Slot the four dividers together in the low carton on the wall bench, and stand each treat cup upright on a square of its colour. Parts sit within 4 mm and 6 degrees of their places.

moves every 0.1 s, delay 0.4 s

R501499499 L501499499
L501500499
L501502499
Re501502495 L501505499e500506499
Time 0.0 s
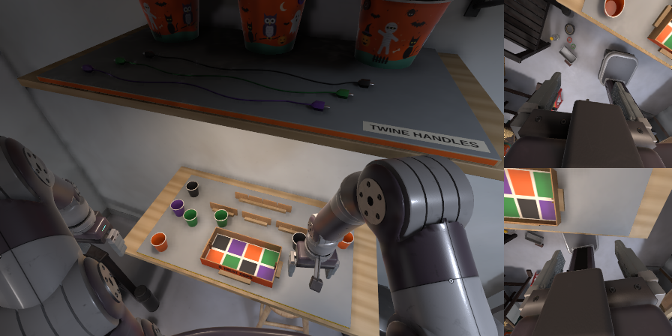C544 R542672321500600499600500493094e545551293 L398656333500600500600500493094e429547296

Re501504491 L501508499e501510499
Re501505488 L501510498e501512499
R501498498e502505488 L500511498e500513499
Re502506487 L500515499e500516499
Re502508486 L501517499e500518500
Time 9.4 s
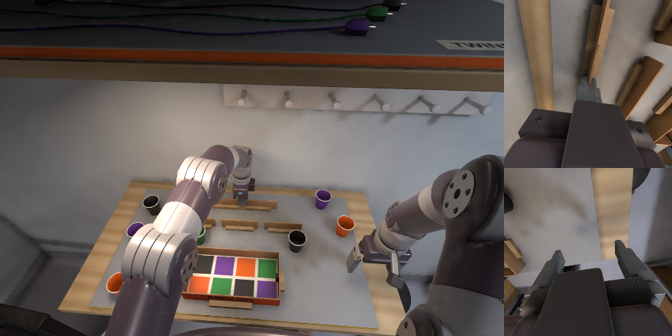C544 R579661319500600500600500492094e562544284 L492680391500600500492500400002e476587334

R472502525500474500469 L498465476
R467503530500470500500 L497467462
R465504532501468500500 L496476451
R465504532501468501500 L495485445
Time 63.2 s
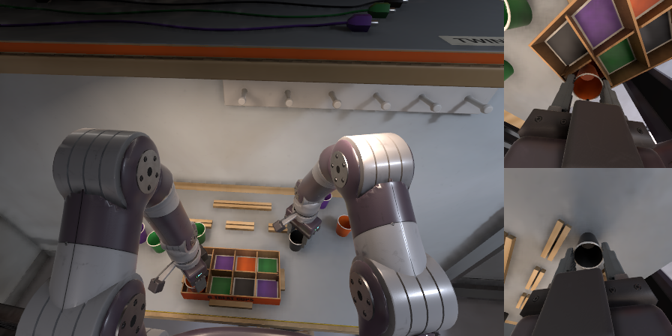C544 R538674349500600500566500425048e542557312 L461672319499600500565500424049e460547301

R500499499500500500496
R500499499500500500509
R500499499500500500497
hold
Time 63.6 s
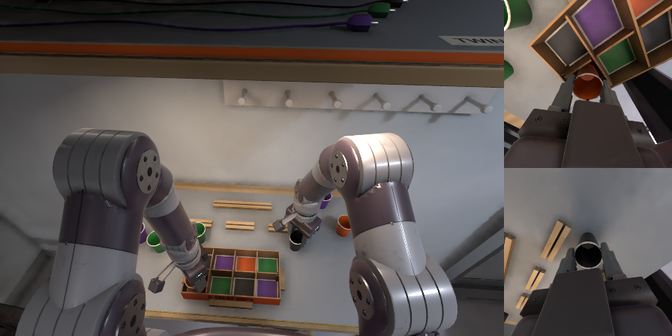C544 R538674349500600500566500425046e542557312 L461672319499600500565500424049e460547302

R500499499501500500509
hold
R500500499500500500500
hold
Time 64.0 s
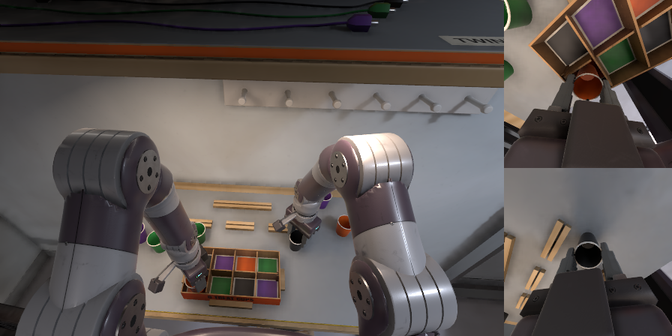C544 R538674349500600499566500425045e542557312 L461672319499600500565500424049e460547301

hold
hold
hold
hold
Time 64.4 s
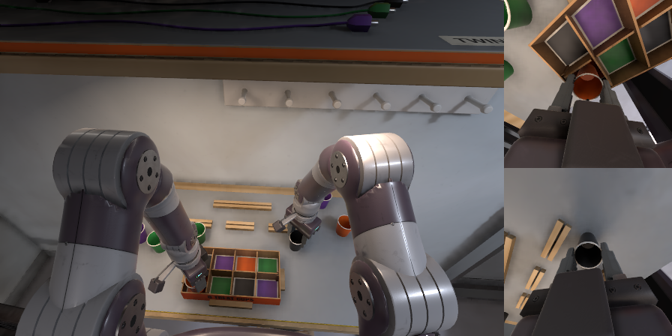C544 R538674349500600500566500425046e542557312 L461672319499600500565500424049e460547302

R500492499 L500499499500500500514
R499483498
R493469493
R485461486 L500498499
R474463476e490474471 L500491499
R464472469 L497484501e497489486
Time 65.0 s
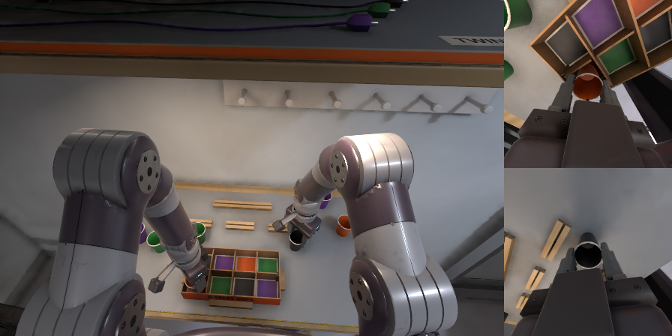C544 R538673349500600500566500425046e542556311 L461672319499600500565500424053e460547301

R457484464 L486484510e489492488
R455493462499500501500 L472488520e482497497
R454497462 L459493530e476501509
R454500462 L451497535e473506515
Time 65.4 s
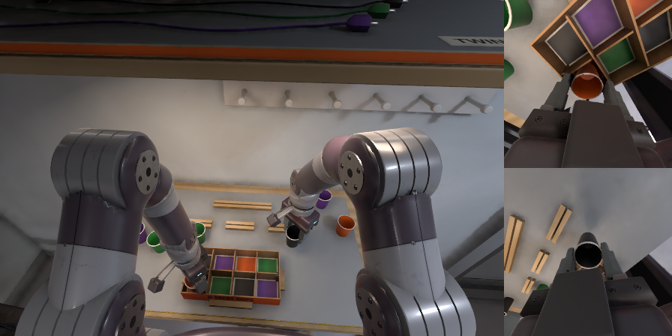C544 R532659344500600500566500425046e540547301 L461671319499600500565500424063e460546301

R456504463499500502500 L448498537e472509517
R461508466 L448497537e472511517
R473511476 L447497537e472514518
R486512487 L448498537501500501500e473516518
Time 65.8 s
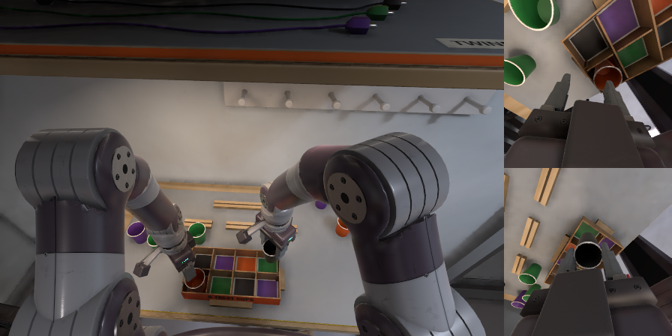C544 R513655330501600501566500425046e532543291 L451666327500600500565500424063e453545300

R495508494 L449498537e473518518
L453497534e476519516
L464498525e481516512
L477498515e488511508
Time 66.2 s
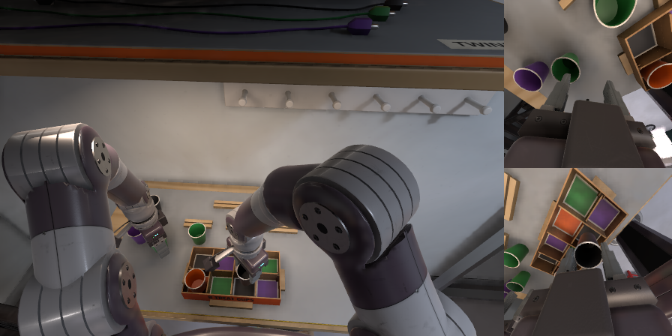C544 R498658317500600500566500424046e524543286 L429665343500600499565499424063e441549307

L489498507e494506505
L497499502e497502501
Le500501501
L501499499500500500500
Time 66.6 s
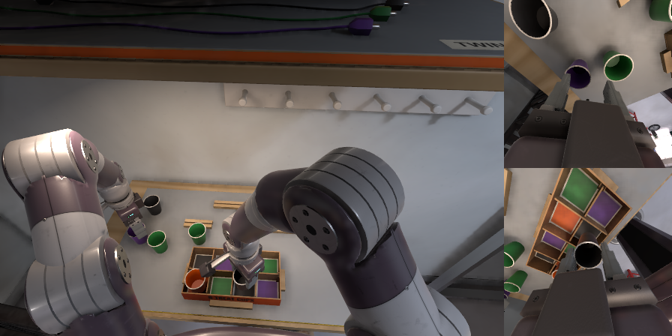C544 R496660315499600500565500424046e523544286 L410664357500600499565499424063e431557313

hold
hold
hold
hold
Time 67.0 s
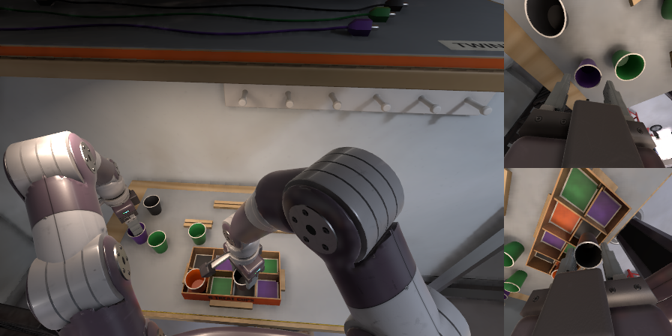C544 R496661315499600500566500424046e522544286 L407664359500600500565500424063e430558314

L502499499
hold
hold
hold
R501506500 L501507499
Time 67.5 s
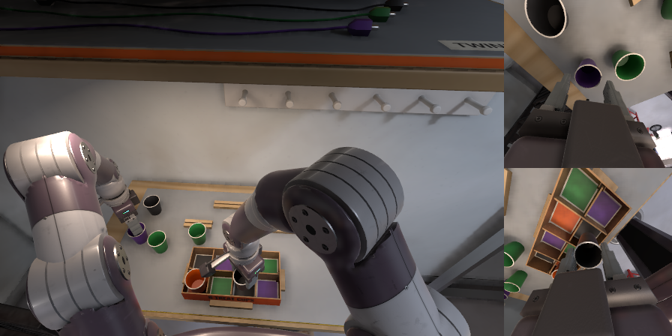C544 R496660315499600500566500424046e522544286 L407664359500600500565500424063e430558314

R501515500500499500500 L501516499500500500497
R500524500 L500521500
R500528500 L500519500
R501523500500500500500 L501511499501500500497
R502514499
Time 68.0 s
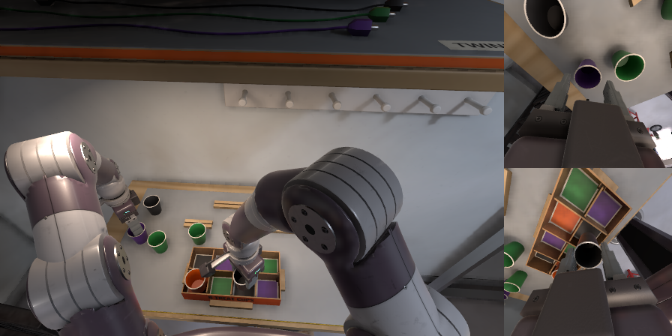C544 R496661316499600500566500424046e522545287 L407665359500600500565500424063e429559315

R501506498 L501498498501500500497
hold
L501499499500500500497
hold
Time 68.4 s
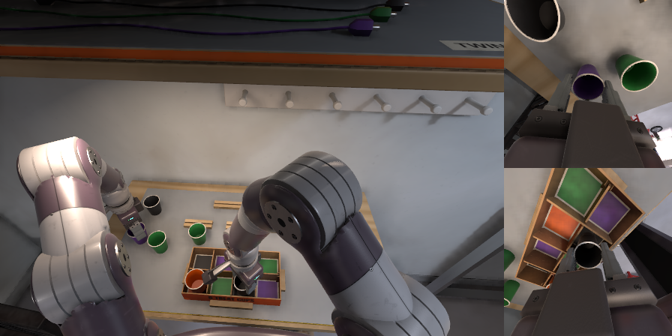C544 R497672316500600499566499425046e517551293 L407673359500600500565499424057e428564318

hold
hold
L501499499500500501497
L501499499500500501496
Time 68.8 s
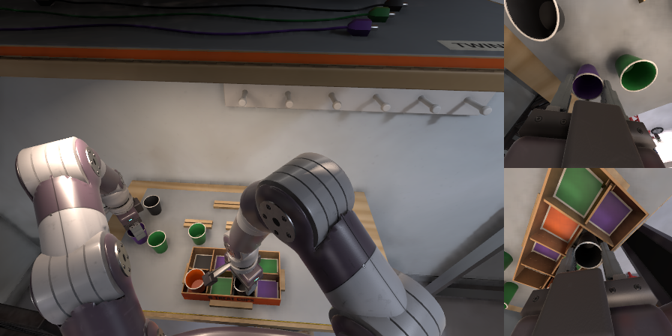C544 R496674316500600499566500425046e516552294 L407673359500600500565500424052e428563318

hold
hold
hold
hold
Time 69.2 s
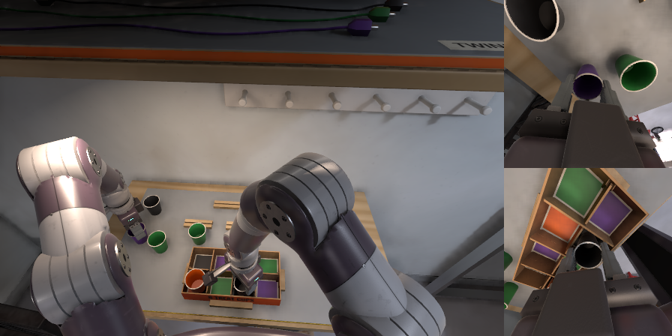C544 R496674316500600499566500425046e516552294 L407673359500600500565500424049e428563318

hold
R501500499500500500516 L500491499
L501480499
L503466499
R501498498 L508457497
R502492498 L525463491
R504485500 L543475485
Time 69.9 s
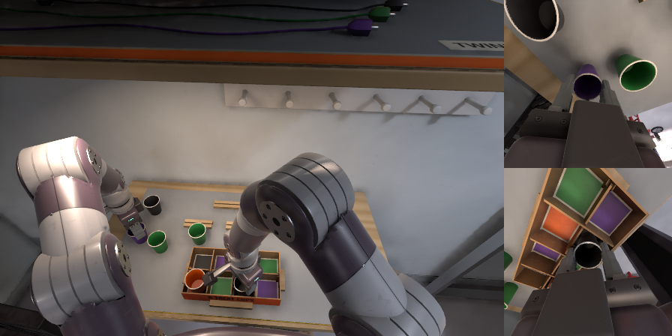C544 R496674316500600499566500425054e516552294 L407672359500600500565500424048e428563317

R514482507 L556487482
R527483515 L560495480
R539489523 L561499479
R548496527 L561499479
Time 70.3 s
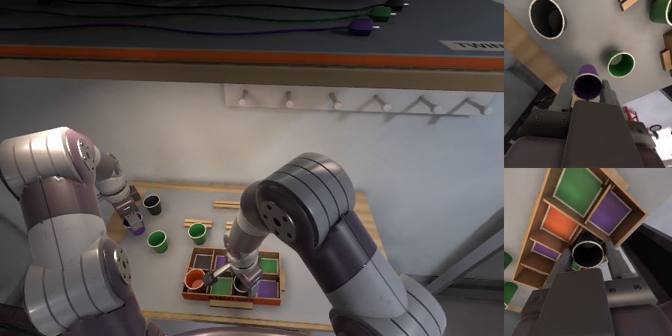C544 R497673316500600499566499425062e517552293 L412657357499600500565501424048e434553310

R552499528 L561499480
R552500528501500499500 L560500479
R552500528 L560500479
R552500529 L559500479
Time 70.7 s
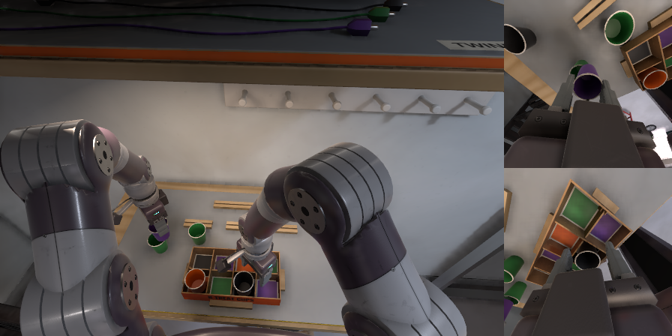C544 R506666322499600499566500425062e525547294 L435654350499600501565501424048e446546304

R552499529 L555502481
R552499529 L547505484499499499500
R552500530 L529511490
R552500530501501498500 L512514495
